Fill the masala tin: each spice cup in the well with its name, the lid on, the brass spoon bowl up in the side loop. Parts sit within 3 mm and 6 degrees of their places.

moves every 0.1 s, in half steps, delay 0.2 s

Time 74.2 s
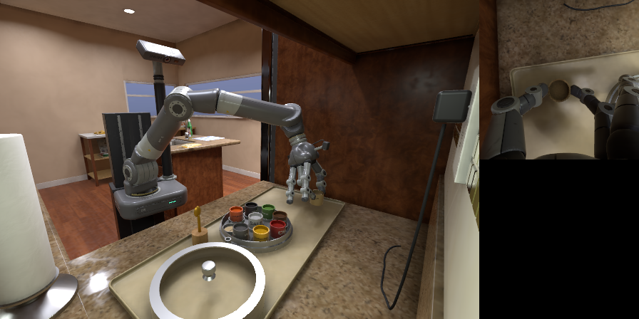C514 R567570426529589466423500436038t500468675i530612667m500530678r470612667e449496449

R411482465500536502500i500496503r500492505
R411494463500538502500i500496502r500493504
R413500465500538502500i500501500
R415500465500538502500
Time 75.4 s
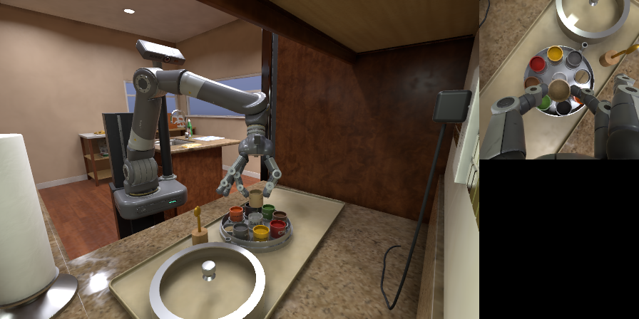C514 R510563403496590456401501512038t500468675i530607671m500530678r470598675e422478457

R444516477500518502500i500498501m500487496
R465518485500510502500
R483516493
R496512498500502502500i500497501
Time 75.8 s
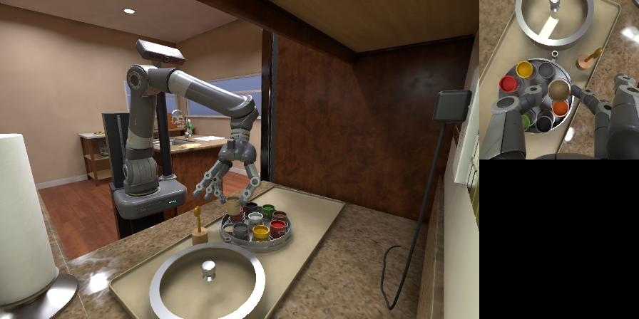C514 R495565397488590457404501528038t500468675i530606671m500530678r470595676e415475460

hold
Ri500497502
Ri500495502
hold
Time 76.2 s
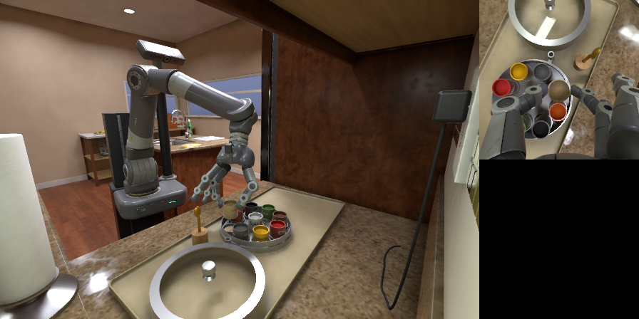C514 R494568396486590458405500530038t500468675i530602673m500530678r470595676e416475459

R500504500i500498501
R500518500i500496501
R500532500
R502536500
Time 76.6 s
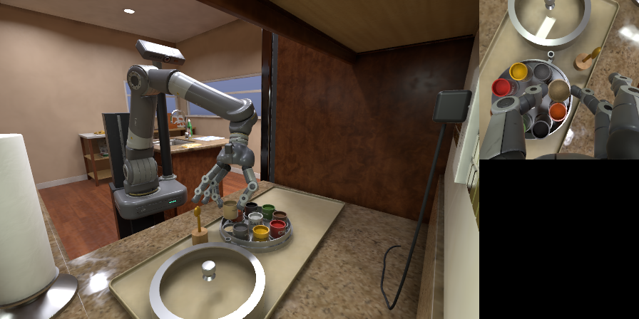C514 R494568396486589458405500530038t500468675i530599675m500530678r470595676e416475459

R500532500
R500524500500500498500
R500518500
R500514500
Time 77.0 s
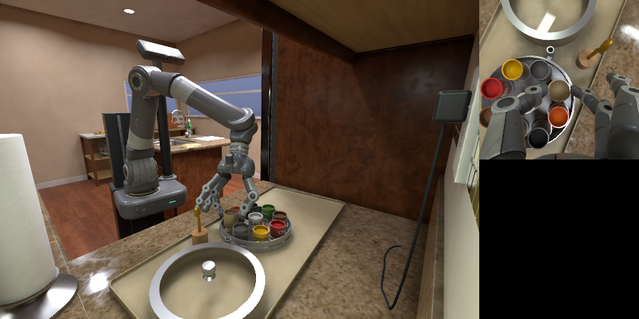C514 R494576396486589458405499530038t500468675i530594676m500530678r470595676e418476457

R500512500
R500508500
R498504500
R498502500
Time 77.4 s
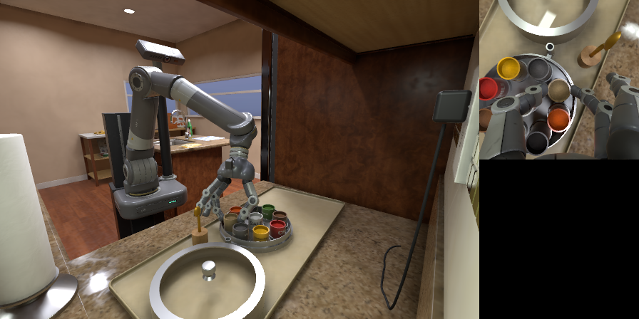C514 R494579396487590458405500530038t500468675i530594676m500530678r470595676e418477456

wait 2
R500502500t500504499m500493498
Rt500501500m500500501
Rt500499500m500502500
R500496500t500497500m500503500
R498480500t500496500m500505500
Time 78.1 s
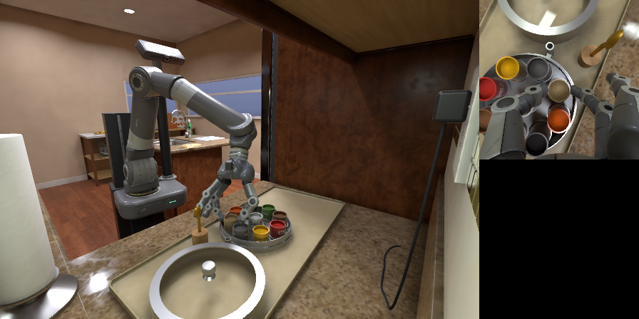C514 R494579396487590458405500530039t500467676i530594676m500530678r470595676e419477456

R498458496500498500500i500502499r500502499
R497436484500488502500i500506498r500505497
R493428466500478502500t500504500i500530481m500496500r500530481
R489442443500470504500t500503500i500527483r500527482
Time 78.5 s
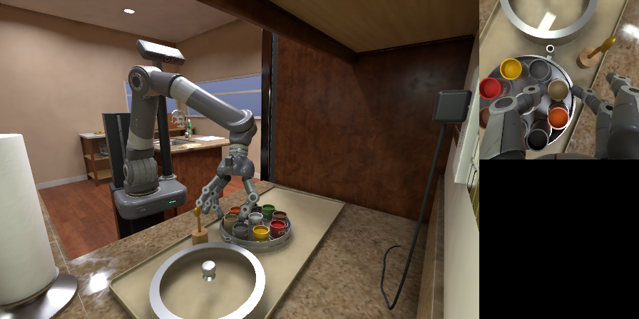C514 R494575396487590458404500529046t500464676i530594676m500534678r470595676e417476458

R485462421500466504500i500521485m500498500r500522485
R484482411500464504500t500502500m500497500r500507494
R483492413500464504500t500506499i500498501m500492498r500498502
R485496417498464504500t500501500i500501499m500498500r500501500
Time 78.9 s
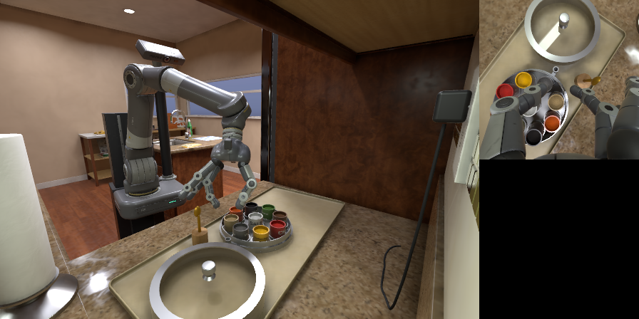C514 R492563384494590456400497508041t500466676i530622660m500531678r470622659e412474459

R485500415498464504500i500502499m500501500
R484502411498466504500m500504501
R484502409498466504500
R485506413498468502500
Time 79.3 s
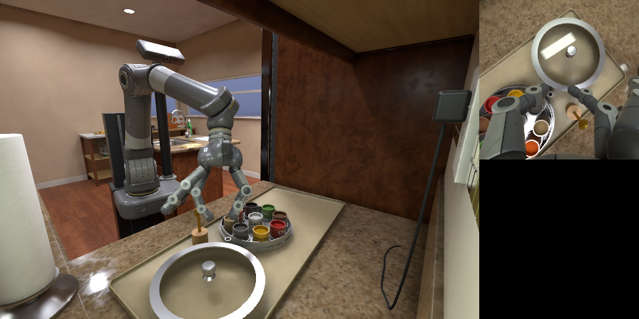C514 R489562365503590455402493480036t500468676i530623658m500527677r470624657e410475453

R485510419498474502500
R489514441498482500500
R495518466498490500500
R497514486498496500500
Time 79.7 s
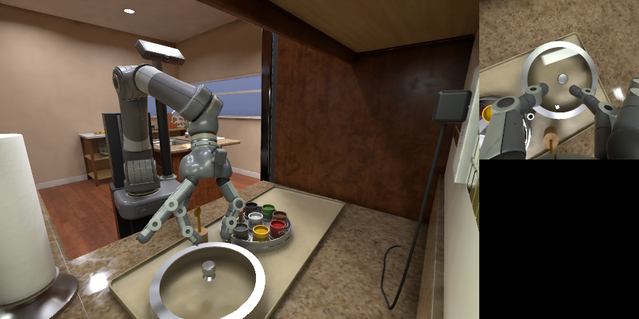C514 R486563346510589457410490458039t500468676i530625657m500530678r470624658e409479443

R498510496
R500508500
hold
hold
